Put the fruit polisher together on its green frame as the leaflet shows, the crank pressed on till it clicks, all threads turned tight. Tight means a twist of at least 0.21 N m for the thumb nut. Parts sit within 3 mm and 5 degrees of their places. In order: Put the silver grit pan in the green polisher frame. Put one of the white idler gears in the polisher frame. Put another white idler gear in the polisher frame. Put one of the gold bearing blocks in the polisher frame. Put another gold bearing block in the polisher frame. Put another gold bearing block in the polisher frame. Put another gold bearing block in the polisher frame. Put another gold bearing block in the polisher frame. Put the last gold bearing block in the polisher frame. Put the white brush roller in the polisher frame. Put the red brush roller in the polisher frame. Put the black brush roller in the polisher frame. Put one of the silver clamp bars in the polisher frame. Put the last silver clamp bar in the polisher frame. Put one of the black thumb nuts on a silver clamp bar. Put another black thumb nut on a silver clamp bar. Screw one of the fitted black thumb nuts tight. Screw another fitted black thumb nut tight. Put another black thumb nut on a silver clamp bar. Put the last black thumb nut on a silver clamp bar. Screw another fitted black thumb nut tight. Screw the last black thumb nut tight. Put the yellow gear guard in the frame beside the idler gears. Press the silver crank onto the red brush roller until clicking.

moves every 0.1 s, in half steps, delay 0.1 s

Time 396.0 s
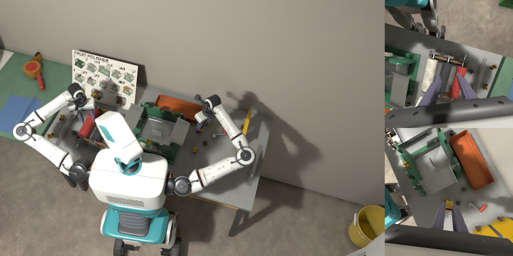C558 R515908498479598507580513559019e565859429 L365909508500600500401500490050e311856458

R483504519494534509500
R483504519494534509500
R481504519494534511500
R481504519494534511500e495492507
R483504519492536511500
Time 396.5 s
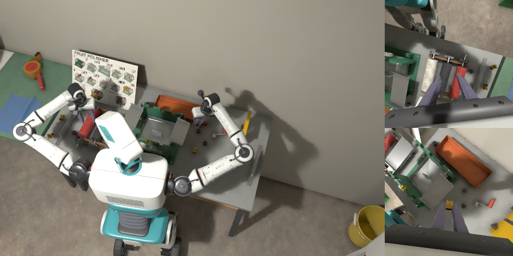C558 R510910503473596508593524528019e563859432 L365909508500600500401500490050e311856458

R483502519492536511500
R481504519492534511500
R483504519492534511500
R483504519490534511500
R483504519490532511500
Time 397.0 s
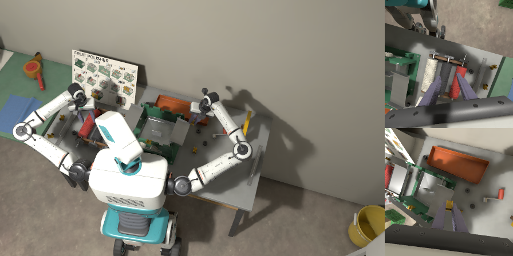C558 R505911508466594511594534494019e562858435 L365910508500600500401500490050e311856458

R481504519490532511500
R481504519490534513500
R483504519490534513500
R483504519490532513500
R481504519488532512500
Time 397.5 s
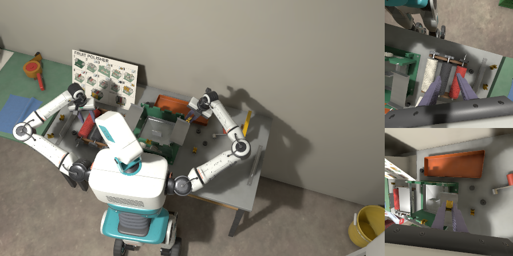C558 R499912514459590513581542459019e560858438 L365909508500600500401500490050e311856458

R481504519488532512500
R483504519486532512500
R483504519486532512500e492492509
R483504519486532512500
R483502519486532512500
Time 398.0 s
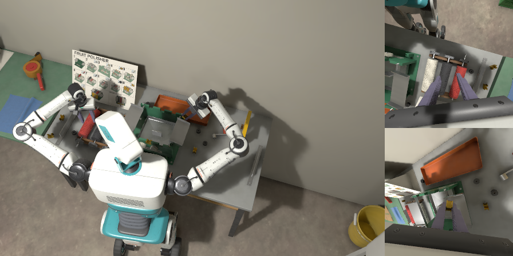C558 R495913519454587514561543434019e558858441 L365909508500600500401500490050e311856458

R481506517486530512500
R481506517486530514500
R483504519486532514500
R483504519484530514500
R481506519484530514500
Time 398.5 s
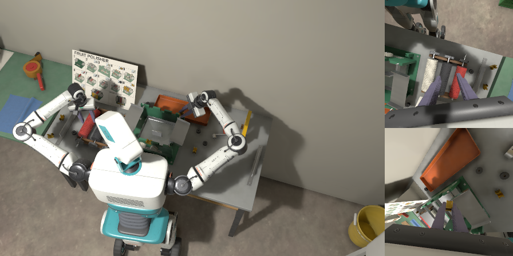C558 R489915525447583516530537412019e556858445 L365909508500600500401500490050e311856458

R483508519484530514500
R483508519484530514500
R483506519482528513500
R481506519482528513500
R483508519482530513500
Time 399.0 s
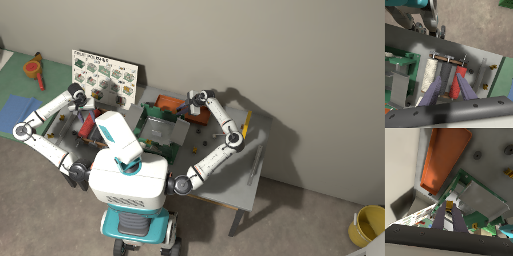C558 R484917530442579518500522403019e553859449 L365910508500600500401500490050e311856458

R483512517482528513500
R485512518484526514500
R485512516484524512500
R486514514486520510500
R488516512489516508500
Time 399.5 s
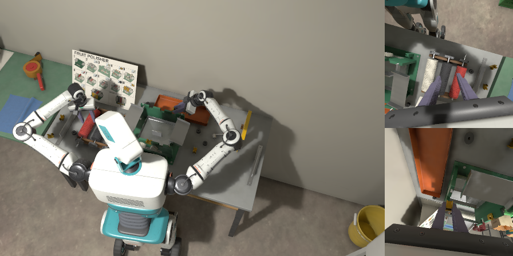C558 R480920534438576520477506403019e552861452 L365909508500600500401500490050e311856458

R492518509491512507500
hold
R500504500500502502500
R500498500
hold
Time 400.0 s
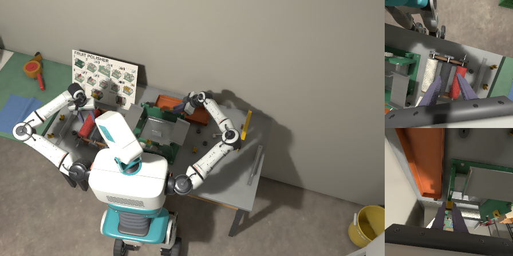C558 R479923536436574520470500405019e551862454 L365909508500600500401500490050e311856458

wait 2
R500502500
R498506502
R495510503
R498512502
R500512500
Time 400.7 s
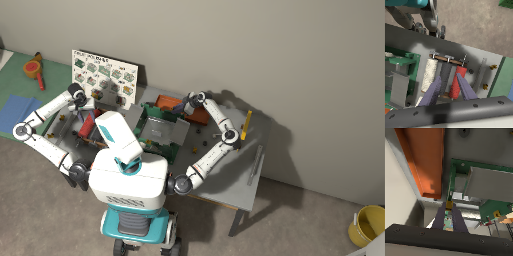C558 R478924536436574520470500405019e550863454 L365909508500600500401500490050e311856458

R502512498
R500510500
R500510500
R500510500
R500512500
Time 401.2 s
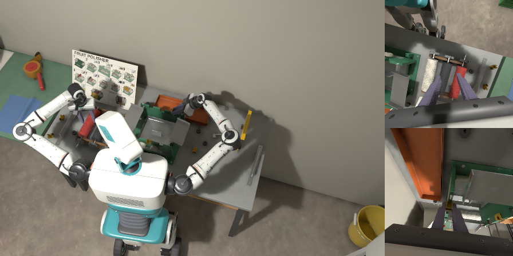C558 R478927536436574520470500405019e551864454 L365910508500600500401500490050e311856458

R500512500
R500512500
R500510500
R500510500
R500510500
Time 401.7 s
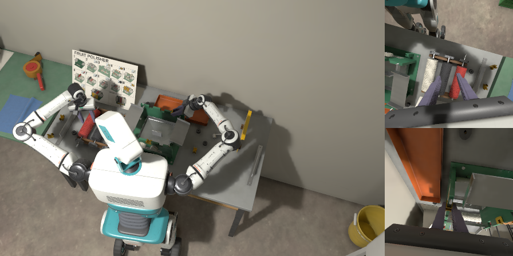C558 R478930536436574520470500405019e551866455 L365909508500600500401500490050e311856458

hold
hold
R500500500500500500500
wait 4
R500500500500500500513
hold
hold
hold
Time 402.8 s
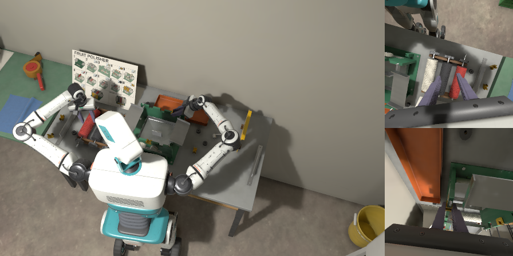C558 R478931536436574521470500405019e551866455 L365909508500600500401500490050e311856458

hold
hold
R500484500 L495498503500494500500
R500454500 L489498506500484500500
R504442490503494494500 L482500511500474500500
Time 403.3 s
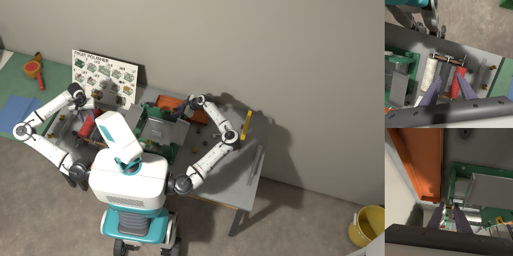C558 R478928536436574521470500405032e551866455 L364909508500600500401500486050e310856458

R511452480508484487500 L475504514500466500500
R519470471513478482500 L475510516500462500496
R524484467513474480500 L475512516500462500500
R524492465514472478500 L475512516500464500492
R522496467514470478500 L475514516500464500500
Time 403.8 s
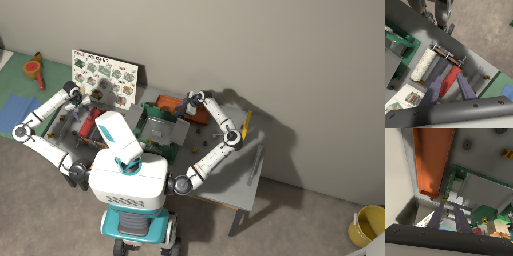C558 R483919528445582517491515402032e553858449 L357911513500600500412500452042e309859457

R522500465513470480500 L475516516500464500496
R524502465511470480500 L475514516502464500500e497502495
R524504465511470480500 L475514516502464502495e497502495
R522504465509470481500 L475514516500462500500e498502498
R522504465509470481500 L475518516500462500500
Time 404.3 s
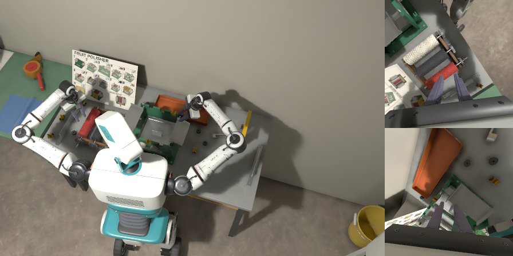C558 R489919519457589513523525406032e555855445 L350916517500600500434500425033e308860456

R524504467509470481500 L475516518502464500500
R524506465507468481500 L475516516500464500500
R524508465505468481500 L475514516500464500500
R522508465505468483500 L475516516500464500500
R524508465505468483500 L475516516500464500500
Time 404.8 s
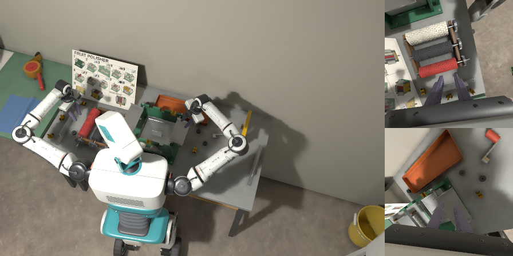C558 R496921510469595509554525419032e558854441 L343920522500600500464500407033e308862456

R524510465505468483500 L475516516502462502500
R522514465503466482500e504492488 L475516516502462502500
R524516465501466482500 L475518516500464500500
R524516465501466482500 L475518516500464500500
R524522465501466484500 L475516516500464500500
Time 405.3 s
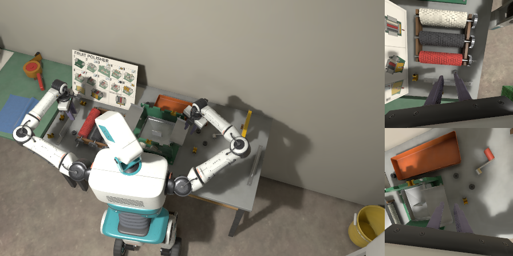C558 R502924500484599505580516442032e559853437 L336925526500600500499500400033e308863457

R524528465499468484500 L475516516502464500500
R522536465499468484500 L475516516502464500500
R522546465498466486500 L475516516500462500500
R521556469496470487500 L477516516500462500500
R516566476496478489500 L477516516500464500500
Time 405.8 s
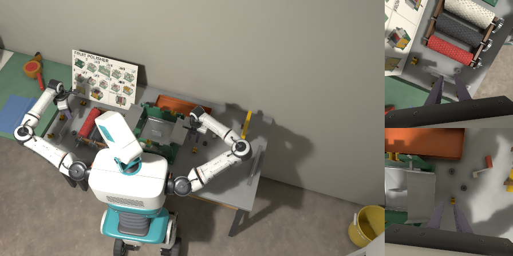C558 R509936491497600501595503469032e561857436 L330929530500600500534500406033e309864458

R510564486497484493500e501514508 L475518516500464500500
R505554493 L475518516502464502500
R503534496500498498500 L475518516502464502500
R500514498 L475518516500464500500
R498502500 L475518516500464500500
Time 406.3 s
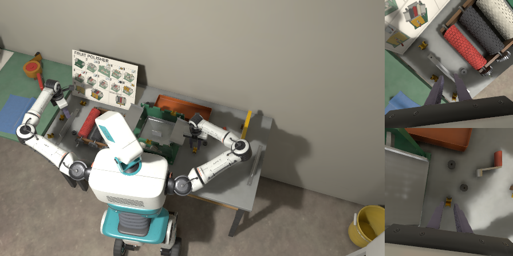C558 R510948489500600499597499476032e561860438 L323934535500600500564500423033e310865461

L475518516500464500500
R500500500 L475516518502462500500
L475518516502462500500e504514513
L475520516500464500500
L475520516500464502500
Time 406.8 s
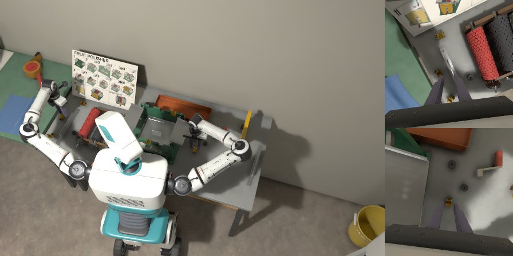C558 R510948489500600500597499476032e561860438 L316939539501600500585499448033e311866464

L475518516502464502500
L475520516502464500500
L477522515500466500500
L479520515500472500500
L484518512500478500500
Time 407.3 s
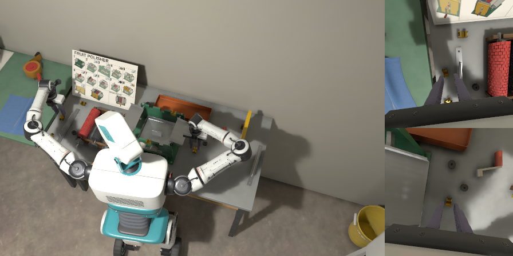C558 R510947489500600500597499476032e561860438 L310944543500600499598500478033e314869468

L489518508502482500500
L491514505502486502500
hold
L498502502
hold
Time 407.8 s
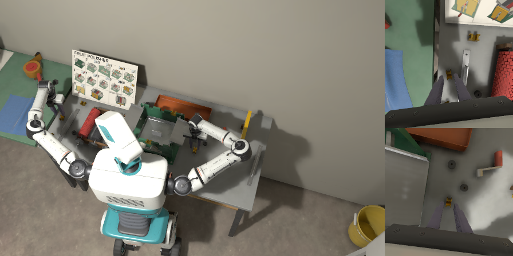C558 R510947489500600500597500476032e561860438 L307948545500600500600500491033e316870470

L500500500
L500508498
L500526498
L500538498
L500540498
L500534498
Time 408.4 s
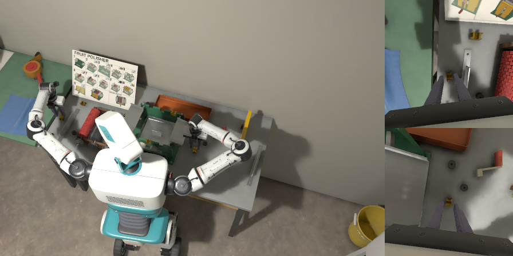C558 R510947489500600499597500476032e561860438 L307953544500600500600500491033e316872471

L500526500
L500516500500502500467
L500508502
L502504502
hold
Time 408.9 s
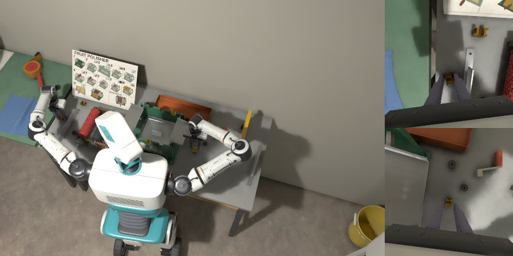C558 R510947489500600499597500476032e561860438 L307959544500600500599500490033e316874472

hold
hold
hold
hold
L505468497500502500500
L515436492500506500500
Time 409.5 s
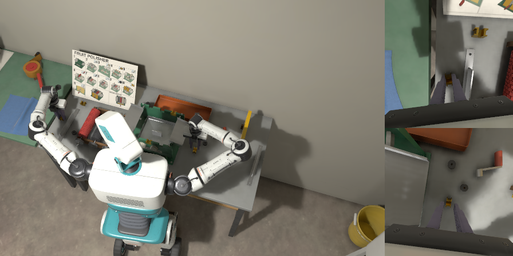C558 R510948489500600499597499476032e561860438 L308959544500600500599500490018e316874472

L539422482500516498500
L563426472498526498500e483468471
L576436468498532500500e486470473
L585446463498536500500
L589454462498538500500
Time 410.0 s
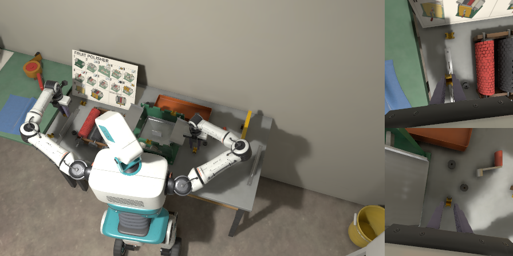C558 R510948489500600499597500476032e561860438 L322940538500600501595501469018e312867464

L591458462498538498500
L590462460498538498500
L590464460498538500500
L591468462498538500500
L593468463498538498500e514476512
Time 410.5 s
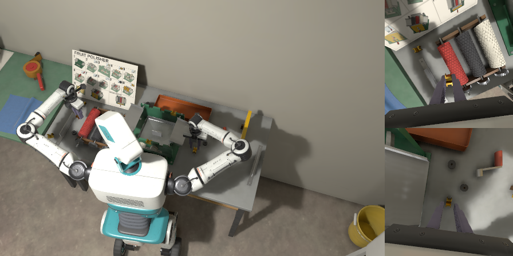C558 R510947489500600499597499476032e561860438 L347929528499600501578501437018e310864461

L592470460498538498500
L589468462498538500500
L589468462498538500500
L591468462498538498500
L589468462498538498500e534468526
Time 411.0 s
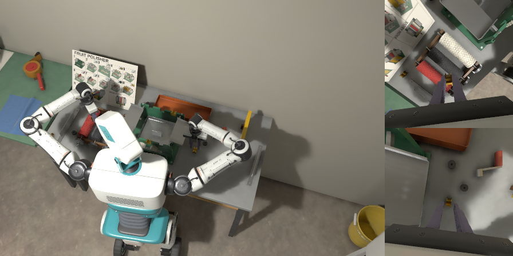C558 R510948489500600499597499476032e561860438 L372920517499600500550500414018e315858466

L589468462500538498500e540464527
L589470462500536500500e544466530
L589470462498536500500e550466530
L589474462498538498500
L589476462500538498500
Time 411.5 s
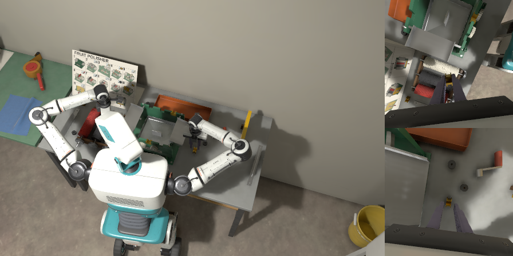C558 R510948489500600499597499476032e561860438 L399911506500600500513500401018e330847476

L589484462500538498500
L589492464498536498500
L587508464498536500500e568484529
L580526467500534500500e568490527
L563544472500526498500
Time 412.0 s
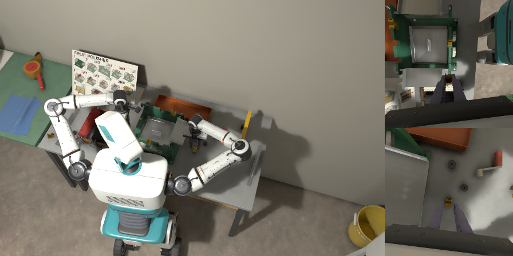C558 R510947489501600499597499476032e561860438 L420910497499600500482500402018e345842483

L544556481500518498500
L522554491500510498500
L509544497
L502524498
hold
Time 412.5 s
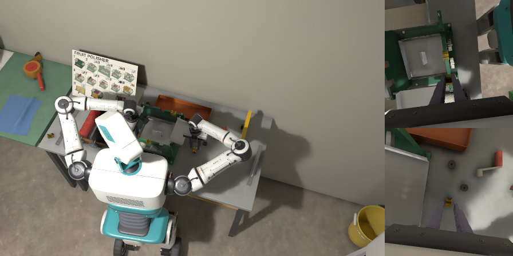C558 R510947489500600499597499476032e561860438 L429924493500600500470500405018e354846489

L500500500500502500500
hold
hold
hold
L500504500500498500500
L502510500
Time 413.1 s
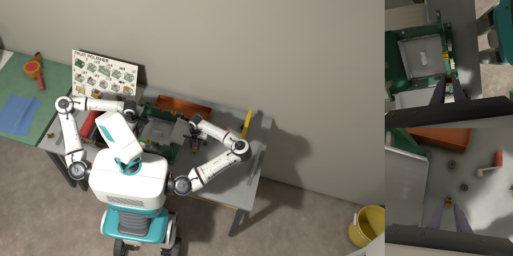C558 R510947489500600499597500476032e561860438 L429924493500600500469500405018e354847489

L502512500
L500510500
L500510500
L500510500
L500510500
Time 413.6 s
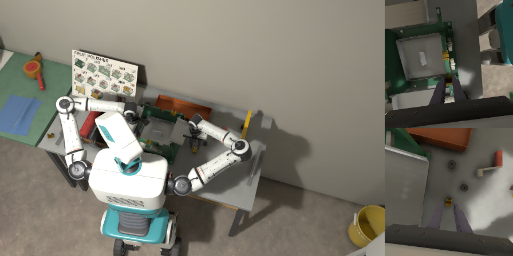C558 R510947489500600499597500476032e561860438 L429927493500600500470500405018e355848490

L500510500
L500512500
L500512500
L500512500
L500512500
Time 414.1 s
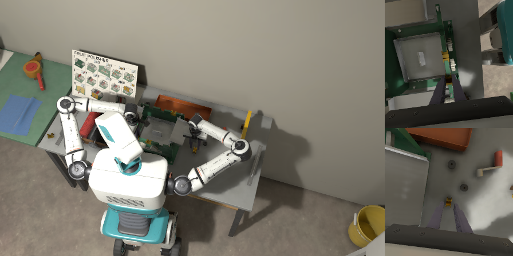C558 R510947489500600499597500476032e561860438 L429930493500600500470500405018e355849490

L500510500
L500510500
L500510500
L500508500
hold
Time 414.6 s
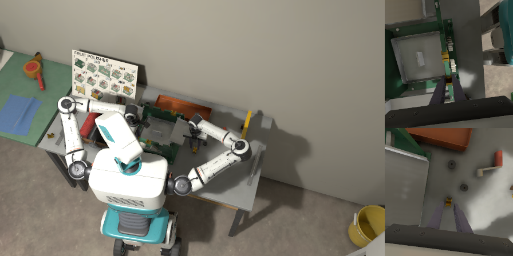C558 R510947489500600500597500476032e561860438 L429933493500600500470500405018e355851491

hold
L500500500
hold
hold
hold
L500500500500500500513
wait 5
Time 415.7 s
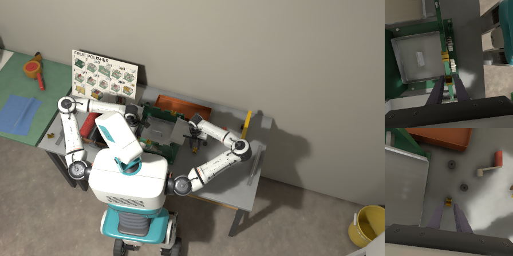C558 R510947489500600499597500476032e561860438 L429933493500600500470500405031e355851491

L500498500
L500474500
L498444502
L485426506500498500500
L468424509500496502500
L443438515499492504500
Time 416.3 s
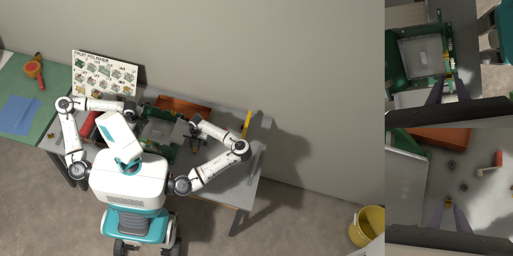C558 R510948489500600499597500476032e561860438 L427920494500600500471500404031e351846487

L420458519497490506500e438492470
L405480523497488506500e431502466
L399496524499486506500
L399506522499488508500
L399512522499488508500
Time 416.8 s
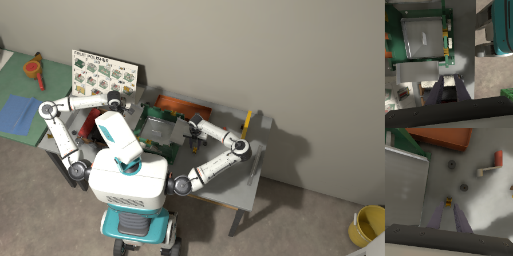C558 R510948489500600500597500476032e561860438 L403913500496600499481498402031e332848478

L399518522499486508500
L399522520499486508500e443530462
L400524518501488508500e448526459
L400524518501488508500e452530460
L400526516501488508500e456530458
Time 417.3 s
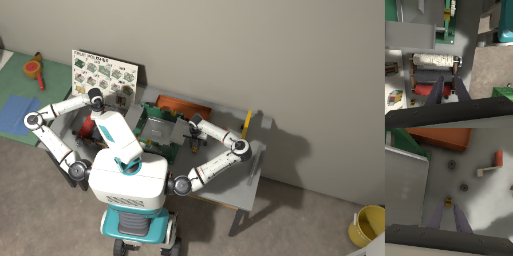C558 R510947489500600500597500476032e561860438 L378917504491600497492496400031e319855470

L400526516501488508500
L400524516501486506500
L398526514501486506500
L399526512501488508500
L399526512501488508500
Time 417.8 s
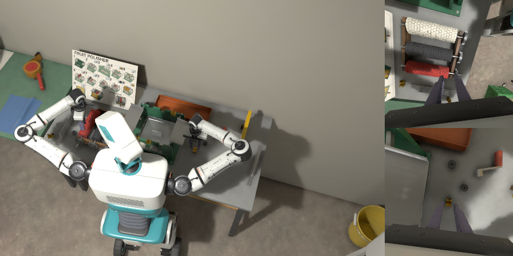C558 R510948489500600499597500476032e561860438 L351924508486599496505496400031e308865458

L399526512501488508500
L399528510501488508500
L401530508501486508500
L401532508501486508500
L404534506503488509500
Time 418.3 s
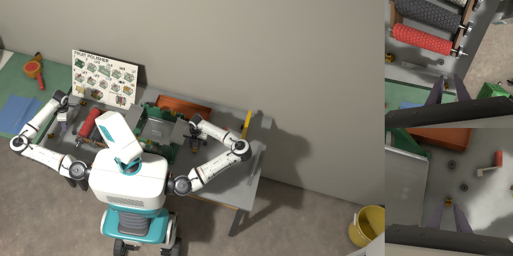C558 R510947489500600500597500476032e561860438 L323932511481598493517497402031e303872448

L408536505503490507500
L422538503503492507500
L437538504501492506500
L455536503501494504500
L473534502
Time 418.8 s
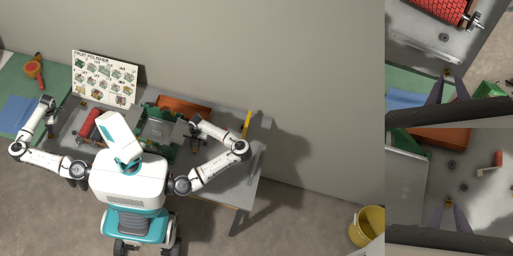C558 R510947489500600500597500476032e561860438 L299943512476597492528499404031e301877444

L488522500502498502500
hold
hold
hold
hold
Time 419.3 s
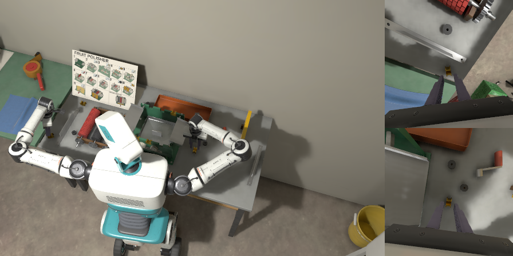C558 R510948489500600499597500476032e561860438 L296947512475597492529500404031e301877443

L502518500
L502536500
L500540500
L500536500
L502530500
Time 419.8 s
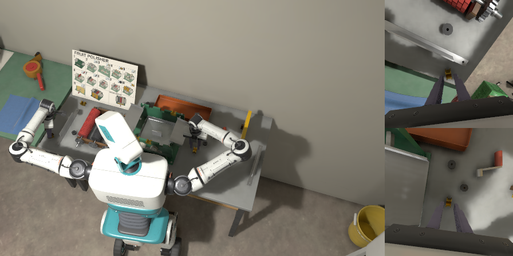C558 R510948489500600499597499476032e561860438 L297953512475596492529500404031e301878444

L500522500500502500469
L500512500
L500506500
hold
hold
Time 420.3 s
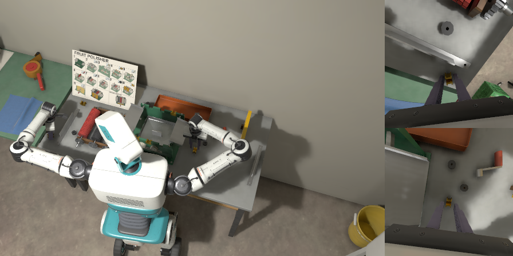C558 R510947489500600499597500476032e561860438 L297958512475596492528500404026e301878445

hold
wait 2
L506468503
L515436505
L541424509500504498500
L563428512500508500500
